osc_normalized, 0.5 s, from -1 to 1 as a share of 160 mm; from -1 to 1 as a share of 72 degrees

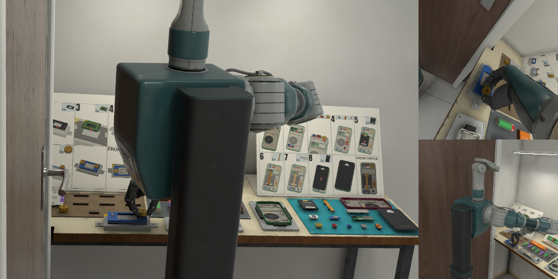R 491 -81 41, 0 2 -100, 27 96 2, 16, tips 15 31 124, 24 62 125, 6 62 124, -10 42 57, -22 41 51. Base. Camera -1098 445 768, 88 -39 -29, -38 -92 9

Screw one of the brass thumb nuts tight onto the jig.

[-0.010, 0.007, -0.001, 0.001, 0.001, -0.325, 0.97, 0.000, 0.000, 0.000, 0.000, 0.000, 0.000, -0.003, 0.006, 0.005, -0.006, 0.005, -0.005, 0.000, 0.000, 0.000, 0.000, 0.000, 0.000]
